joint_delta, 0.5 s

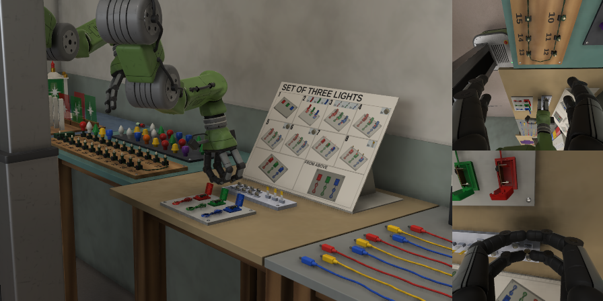R joints -25 -4 24 69 134 109 85, 450 -76 25, 7 -17 -98, 9 98 -17, 0, tips 18 -8 130, 18 5 130, -18 10 131, -18 -12 131. L joints 25 -30 77 57 133 156 -93, 401 261 201, -6 -37 -93, 99 -14 -1, 126, tips 18 74 147, 18 -74 147, -18 -74 147, -18 74 147. Torso joints 839. Base. Camera -715 -1334 489, 66 72 -21, 73 -68 0

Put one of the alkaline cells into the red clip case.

R488418577566433645420501t500501499i500498499m500496498r500504498 L500499500500500500500500 B500500500
